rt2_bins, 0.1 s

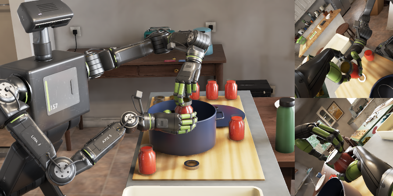R 468 265 1024, 15 99 -9, 99 -15 0, 50, tips 15 13 124, 21 78 125, 4 78 125, -13 81 121, -27 83 109. L 466 248 1085, -4 1 -100, -17 99 1, 51, tips 14 -13 124, 24 -79 125, 6 -79 125, -10 -43 56, -22 -42 51. Base. Camera 1293 -1065 1634, -57 75 -33, 81 59 -5

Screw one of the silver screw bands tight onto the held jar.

0 127 128 128 128 128 128 161 128 128 128 128 128 128 128 128 128 128 128 128 128 129 128 128 128 128 128 128 128 159 128 128 128 128 128 128 128 128 128 128 128 128 128 128 128 128 128 128
